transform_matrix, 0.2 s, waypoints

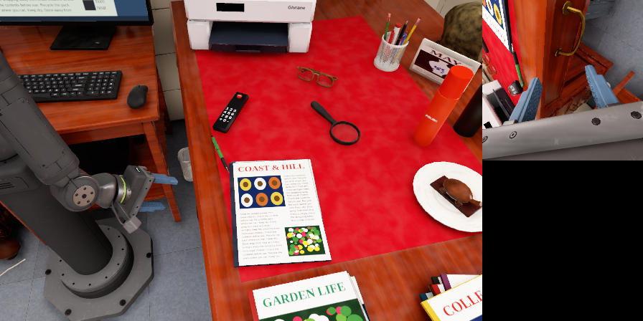R 410 -204 134, 67 27 -69, -57 -41 -71, 65. Camera 508 -690 838, 12 61 -78, 98 -20 -1
matrix: 0.480 -0.570 0.667 0.410 -0.869 -0.414 0.272 -0.204 0.121 -0.710 -0.694 0.134; gripper: 0.065

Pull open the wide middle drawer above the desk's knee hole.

matrix: 0.388 -0.547 0.742 0.412 -0.921 -0.271 0.281 -0.213 0.047 -0.792 -0.609 0.109
